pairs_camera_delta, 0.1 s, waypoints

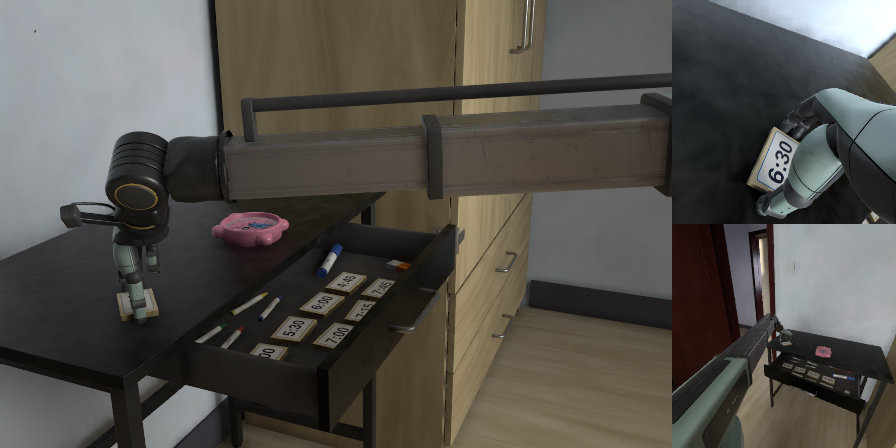R -271 101 974, 1 94 33, -35 -30 89, 80, tips 16 1 124, 24 94 125, 6 97 125, -10 42 56. Camera 521, -2 -94 -33

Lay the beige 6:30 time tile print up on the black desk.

position x=+1 y=-5 z=-2 rotation rx=-0.5 ry=-0.1 rz=-0.3 grip=+2 thumb thumb_x=+0 thumb_y=+0 thumb_z=+0 index index_x=+0 index_y=-1 index_z=+0 middle middle_x=+0 middle_y=+2 middle_z=+1 ring ring_x=+0 ring_y=+0 ring_z=+0
